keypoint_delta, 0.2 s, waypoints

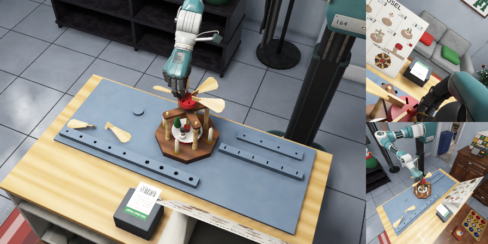R 5 907 862, 3 98 -20, -39 -18 -90, 0, tips 15 40 124, 24 54 126, 6 55 125, -10 43 56, -22 42 51. Base. Camera 1948, 1 78 63, 100 -1 0

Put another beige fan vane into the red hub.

R500501500502500505499499497t500499500i500501500m500501500r500499500l501499501 B500500500
